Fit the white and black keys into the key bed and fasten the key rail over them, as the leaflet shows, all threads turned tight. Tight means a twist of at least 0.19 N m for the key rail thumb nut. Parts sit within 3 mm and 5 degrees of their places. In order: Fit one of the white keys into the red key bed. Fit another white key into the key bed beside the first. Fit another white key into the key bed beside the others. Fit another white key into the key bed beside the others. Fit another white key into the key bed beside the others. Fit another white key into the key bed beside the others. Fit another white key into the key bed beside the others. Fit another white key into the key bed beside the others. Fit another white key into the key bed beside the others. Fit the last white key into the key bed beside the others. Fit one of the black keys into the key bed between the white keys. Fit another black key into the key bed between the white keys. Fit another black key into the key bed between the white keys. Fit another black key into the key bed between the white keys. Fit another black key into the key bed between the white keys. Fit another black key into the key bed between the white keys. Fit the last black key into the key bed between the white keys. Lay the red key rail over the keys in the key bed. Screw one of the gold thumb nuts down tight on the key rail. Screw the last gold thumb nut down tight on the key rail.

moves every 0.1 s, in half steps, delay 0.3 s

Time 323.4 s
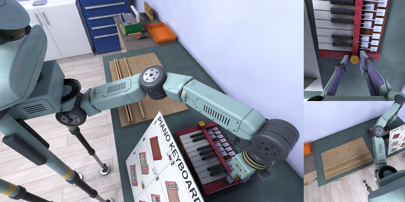C546 R563640296500600500594500534027e499590359

R500500500500524500500
R500500500500568500500
R500500500500604500500
R500500500500612500500
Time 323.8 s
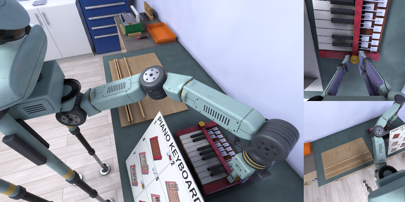C546 R563640296500600500594500534023e499590359

R500500500500614500500
R498500499500616500500
R498500501500614500500
R498500501500616500500
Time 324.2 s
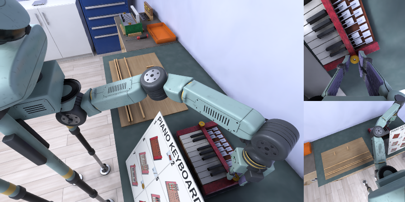C546 R563640296500600500597500474023e500591359

R498500501499616502500
R498500501499614502500
R498500501500614500500
R498500501500616500500
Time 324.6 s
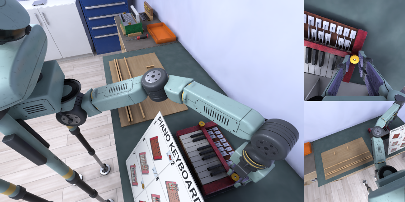C546 R563640296501600500546500411023e500593360

R498502501502618501500
R498502501502618501500
R499502502502616501500
R500500500501616502500
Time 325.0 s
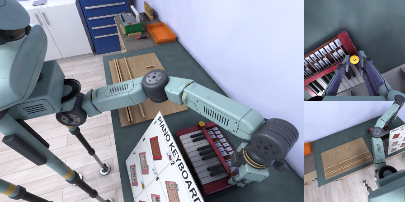C546 R563640296501600499467500405023e501595360

R499500502501616502500
R499500502500614500500
R499500504500616500500
R500502500500618500500
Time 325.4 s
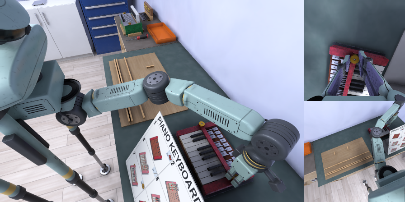C546 R563640296500600500408500461023e501596359

R498502501502618501500
R499500502502614501500
R501500502502616501500
R498500501502616501500
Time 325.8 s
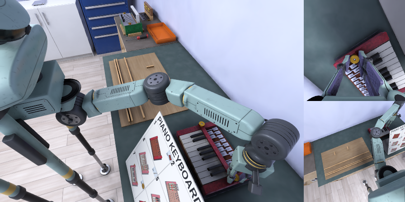C546 R563640296500600500409500541023e501598360

R499500502500614500500
R499500502500616500500
R500500500500616500500
R498500501502618501500
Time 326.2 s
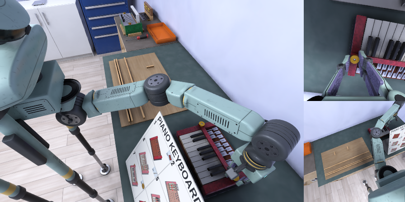C546 R563640296500600500467500594023e502598359

R499500502502592501500
R500500500500550500500
hold
hold
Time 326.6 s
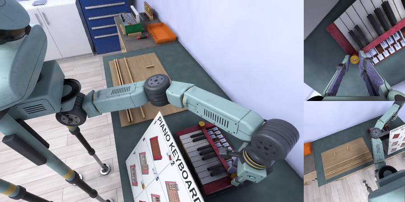C546 R563640296500600500546500589023e502599360

hold
R500500500500502500522
hold
hold
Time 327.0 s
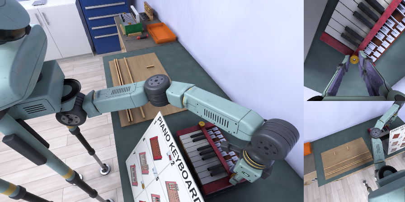C546 R563640296500600500564500577023e502599360

hold
hold
hold
R500492500500494500500
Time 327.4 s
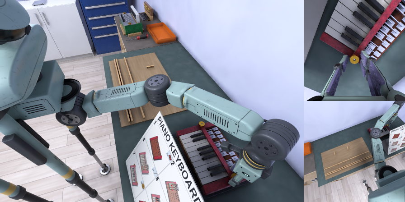C546 R563640296500600500564500577039e502599360

R500476500500482500500
R500458500500460500500
R498446499500436500500
R498438499500418500500
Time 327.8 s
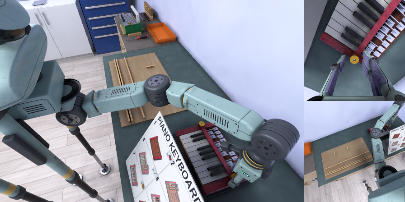C546 R563640296500600500563500577045e502599360

R496436501500414500500
R498440501500418500500
R498450501500432500500
R498462501500448500500
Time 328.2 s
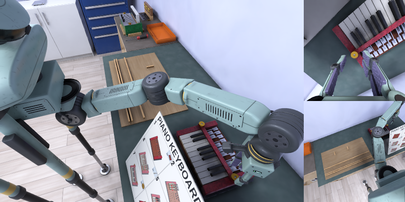C546 R563630296500600500527500596045e500594357

R498472501500468500500
R498482499500484500500
R500488500
R500492500500498500500
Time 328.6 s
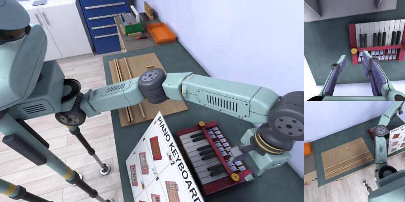C546 R562619296500600500477500597045e498588353

R500496500
R500498500
hold
hold
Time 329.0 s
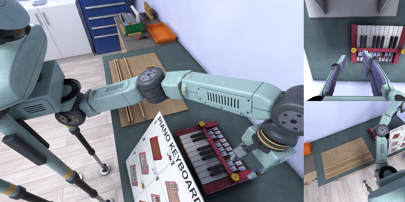C546 R562616296500600500470500595045e498586352

hold
hold
hold
hold
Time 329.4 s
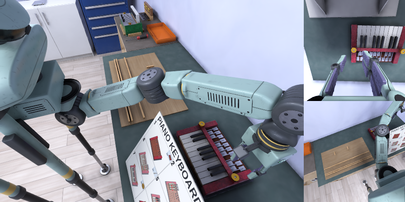C546 R562616296500600500470500595045e497586352

hold
hold
hold
hold
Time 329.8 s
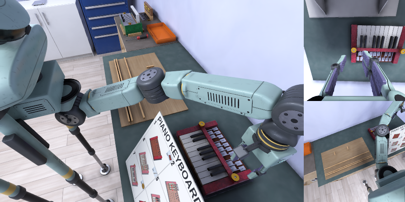C546 R562616296500600500470500595045e497586352

done
